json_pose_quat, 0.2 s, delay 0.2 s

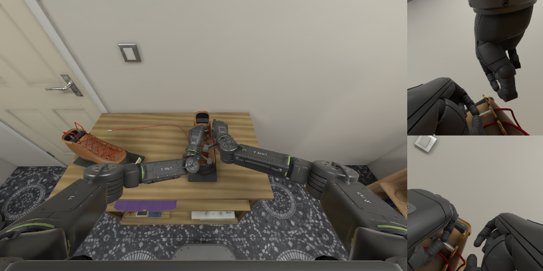R 618 -45 175, 58 22 -78, 81 -4 59, 6, tips 14 26 91, 15 53 92, 6 37 62, -8 34 56, -18 33 50. L 622 3 166, 85 -26 -45, -47 0 -88, 0, tips 14 -32 90, 16 -44 92, 6 -36 57, -8 -35 51, -18 -34 46. Base. Head 0 50. Camera 131 0 714, 64 0 -77, 0 -100 0
{"right": {"position": [0.618, -0.045, 0.175], "rotation": [0.142, 0.656, 0.679, 0.297], "gripper": 0.006, "thumb": [0.014, 0.026, 0.091], "index": [0.015, 0.053, 0.092], "middle": [0.006, 0.037, 0.062], "ring": [-0.008, 0.034, 0.056], "little": [-0.018, 0.033, 0.050]}, "left": {"position": [0.622, 0.003, 0.166], "rotation": [0.279, -0.553, 0.649, -0.442], "gripper": 0.000, "thumb": [0.014, -0.032, 0.090], "index": [0.016, -0.044, 0.092], "middle": [0.006, -0.036, 0.057], "ring": [-0.008, -0.035, 0.051], "little": [-0.018, -0.034, 0.046]}, "base": [0.000, 0.000, 0.000], "head": [0.001, 0.874]}

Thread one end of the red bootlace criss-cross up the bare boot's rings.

{"right": {"position": [0.615, -0.048, 0.182], "rotation": [0.110, 0.669, 0.685, 0.266], "thumb": [0.014, 0.027, 0.091], "ring": [-0.008, 0.034, 0.055], "little": [-0.017, 0.033, 0.050]}, "left": {"position": [0.620, 0.015, 0.169], "rotation": [0.284, -0.562, 0.645, -0.433], "gripper": 0.001, "thumb": [0.015, -0.034, 0.089], "index": [0.016, -0.041, 0.091], "middle": [0.006, -0.036, 0.058]}, "head": [-0.001, 0.873]}
